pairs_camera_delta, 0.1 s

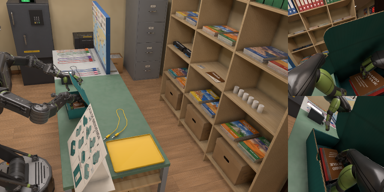R -497 70 1741, 0 70 71, 26 -69 68, 80, tips 15 -1 125, 21 94 126, 4 94 125, -13 95 122, -27 95 107. L -530 -73 1812, 41 88 25, -88 45 -15, 79, tips 15 1 124, 21 -92 125, 4 -94 125, -12 -95 122, -28 -96 107. Base. Camera 1899, 7 -85 -52

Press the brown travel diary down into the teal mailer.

R: position x=-2 y=+11 z=+4 rotation rx=-2.3 ry=-0.7 rz=+0.8 grip=-1 thumb thumb_x=+0 thumb_y=+0 thumb_z=+0 index index_x=+0 index_y=-1 index_z=+0 middle middle_x=+0 middle_y=+0 middle_z=+2 ring ring_x=+0 ring_y=+0 ring_z=+0 little little_x=+0 little_y=+0 little_z=+0 | L: position x=+19 y=+8 z=-6 rotation rx=+8.3 ry=-2.6 rz=-2.3 grip=-2 thumb thumb_x=+0 thumb_y=+0 thumb_z=+1 index index_x=+3 index_y=+6 index_z=+1 middle middle_x=+0 middle_y=-1 middle_z=+0 ring ring_x=+0 ring_y=+0 ring_z=+0 little little_x=+0 little_y=+0 little_z=+0 | base forward=+0 left=+0 turn_left=+0.0
